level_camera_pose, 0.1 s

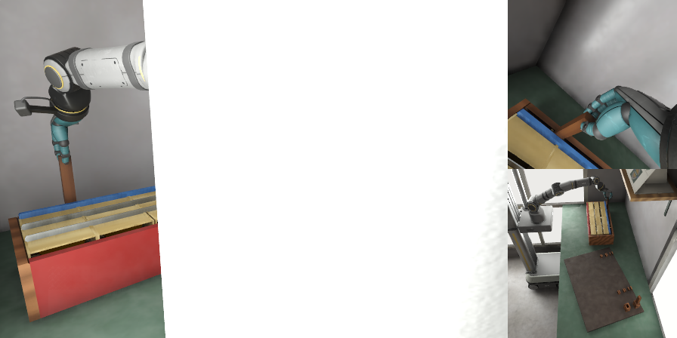R -394 198 683, -6 100 4, -58 -7 81, 10, tips 13 28 104, 20 50 105, 5 51 105. Base. Camera 428, 1 30 95, 100 -2 0
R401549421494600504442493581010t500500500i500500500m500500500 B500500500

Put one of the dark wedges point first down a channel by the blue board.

R401552421494600504442493581000t501510497i499494498m500497499
